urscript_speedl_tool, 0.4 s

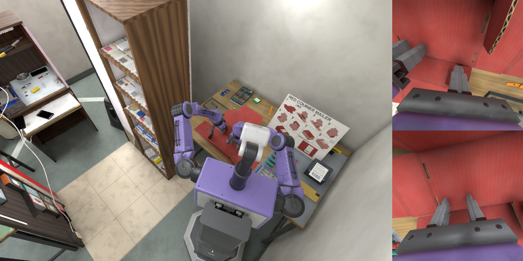R 276 1288 782, 0 100 0, -71 0 70, 41. L 194 1255 884, 35 93 7, -64 19 74, 0. Base. Camera 1442, 0 82 58, 100 0 0

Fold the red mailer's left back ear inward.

speedl(in_tool([0.000, 0.000, 0.000, 0.00, 0.00, 0.00]), a=5) # right
rq_move(142) # right
speedl(in_tool([-0.014, -0.012, 0.034, 0.01, -0.01, -0.01]), a=5) # left
rq_move(254) # left
set_base([0.000, 0.000, 0.000])
